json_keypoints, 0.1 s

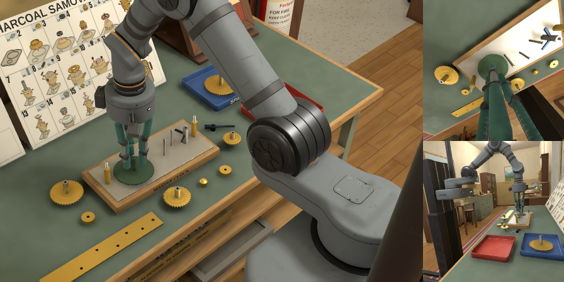R 594 33 73, 0 0 -100, 13 -99 0, 24. Base. Camera -181 618 1017, 50 -54 -67, -70 -71 5
{"arm": {"points": [594.1, 32.4, 193.2, 590.7, 54.6, 73.2, 596.6, 10.7, 73.1]}, "base": [0.0, 0.0, 0.000]}

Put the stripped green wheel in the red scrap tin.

{"arm": {"points": [593.0, 32.5, 185.0, 591.6, 46.6, 65.0, 595.5, 18.5, 65.1]}}
